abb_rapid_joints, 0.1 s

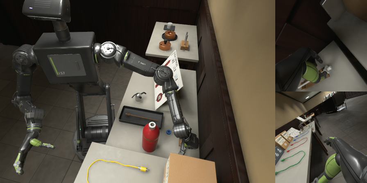R joints 9 27 -34 124 -17 -58 119, 505 -102 224, 64 64 -42, 71 -71 1, 96, tips 15 -27 114, 21 121 115, 4 121 116, -12 122 112, -29 118 91. L joints 59 67 -83 60 58 -67 78, 420 635 67, -22 -11 -97, -23 -96 16, 16, tips 15 -25 124, 15 -69 126, 7 -44 73, -10 -40 66, -21 -39 60. Torso joints 454. Base. Camera 810 317 966, -69 6 -72, 7 100 1
T_ROB_R: MoveAbsJ [9.2,26.5,-33.8,123.9,-16.9,-58.4,119.0], vmax, fine, tool0;
T_ROB_R: g_MoveTo 96.0;
T_ROB_R: Set_thumb [14.8,-26.9,114.2];
T_ROB_R: Set_index [21.0,120.6,114.8];
T_ROB_R: Set_middle [4.0,120.8,115.8];
T_ROB_R: Set_ring [-12.2,122.2,112.3];
T_ROB_R: Set_little [-28.7,117.8,91.4];
T_ROB_L: MoveAbsJ [58.8,66.8,-83.0,59.9,58.2,-67.0,77.7], vmax, fine, tool0;
T_ROB_L: g_MoveTo 16.4;
T_ROB_L: Set_thumb [14.9,-24.9,124.4];
T_ROB_L: Set_index [15.1,-68.7,125.6];
T_ROB_L: Set_middle [6.7,-43.7,73.5];
T_ROB_L: Set_ring [-9.5,-40.4,66.3];
T_ROB_L: Set_little [-21.0,-38.9,59.8];
Set_torso [454.5];
Set_base [0.0,0.0,0.0];

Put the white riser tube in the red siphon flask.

T_ROB_R: MoveAbsJ [9.2,26.5,-33.8,123.8,-16.9,-58.4,119.1], vmax, fine, tool0;
T_ROB_R: Set_thumb [14.9,-27.0,114.2];
T_ROB_R: Set_index [20.8,120.9,114.1];
T_ROB_R: Set_middle [4.0,120.8,115.7];
T_ROB_R: Set_ring [-12.1,122.1,112.4];
T_ROB_R: Set_little [-28.8,118.4,92.0];
T_ROB_L: MoveAbsJ [58.7,66.4,-83.0,59.6,58.2,-67.0,77.7], vmax, fine, tool0;
T_ROB_L: g_MoveTo 14.7;
T_ROB_L: Set_thumb [14.9,-26.9,124.4];
T_ROB_L: Set_index [15.1,-66.7,125.6];
T_ROB_L: Set_middle [6.6,-43.8,73.7];
T_ROB_L: Set_ring [-9.6,-40.4,66.5];
T_ROB_L: Set_little [-20.7,-38.8,59.7];
